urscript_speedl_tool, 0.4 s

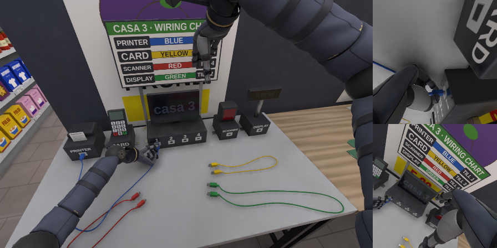R 42 174 446, 0 100 0, -21 0 98, 96, tips 15 -12 123, 21 106 124, 4 106 125, -13 107 122, -28 104 102. L -146 589 534, 61 7 79, -7 -99 14, 0, tips 11 -40 123, 16 -59 126, 6 -45 63, -10 -43 56, -22 -42 51. Base. Head -12 40. Camera 632, 0 64 77, 100 0 0

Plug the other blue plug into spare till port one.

speedl(in_tool([0.000, 0.000, 0.000, 0.00, 0.00, 0.00]), a=5) # right
rq_move(0) # right
set_thumb([0.000, 0.000, 0.000]) # right
set_index([0.000, 0.000, 0.000]) # right
set_middle([0.000, 0.000, 0.000]) # right
set_ring([0.000, 0.000, 0.000]) # right
set_little([0.000, 0.000, 0.000]) # right
speedl(in_tool([0.004, 0.006, 0.005, 0.00, 0.00, 0.00]), a=5) # left
rq_move(254) # left
set_thumb([0.001, -0.010, -0.005]) # left
set_index([0.002, 0.008, -0.007]) # left
set_middle([0.000, 0.000, 0.000]) # left
set_ring([0.000, 0.000, 0.000]) # left
set_little([0.000, 0.000, 0.000]) # left
set_base([0.000, 0.000, 0.000])
set_head([0.00, 0.00])
